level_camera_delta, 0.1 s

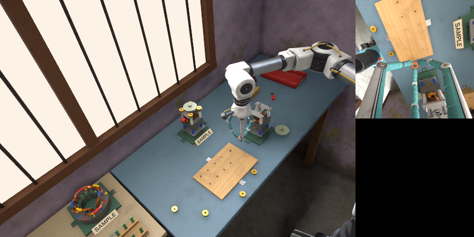R 149 871 769, 0 100 0, 8 0 100, 18, tips 0 -14 199, 14 8 199, -14 8 199. Base. Camera 1004, -10 68 73, 99 15 0

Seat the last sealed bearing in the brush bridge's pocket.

R541459553500508499486t500512496i485491494m516490494 B500500500
